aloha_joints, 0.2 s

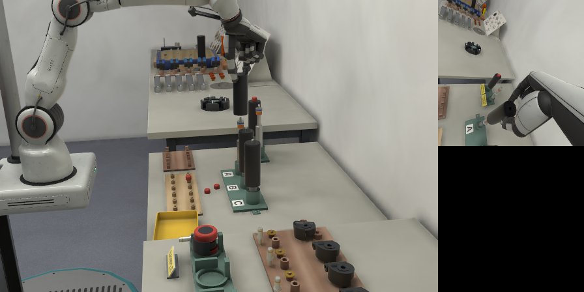R joints 5 17 75 -126 -80 142, 683 68 356, 0 0 -100, 66 75 0, 24, tips 22 35 176, 22 98 178, 9 64 89, -15 60 79, -31 59 72. Torso joints 397. Base. Camera 425 -1483 701, 11 93 -35, 99 -13 -3
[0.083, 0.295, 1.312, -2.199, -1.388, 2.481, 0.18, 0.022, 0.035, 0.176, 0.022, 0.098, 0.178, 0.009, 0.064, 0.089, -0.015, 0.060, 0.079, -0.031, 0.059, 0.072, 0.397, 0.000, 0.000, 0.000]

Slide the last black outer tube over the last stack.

[0.083, 0.295, 1.308, -2.198, -1.392, 2.484, 0.07, 0.024, 0.059, 0.170, 0.025, 0.075, 0.172, 0.009, 0.064, 0.089, -0.014, 0.060, 0.079, -0.030, 0.059, 0.072, 0.397, 0.000, 0.000, 0.000]
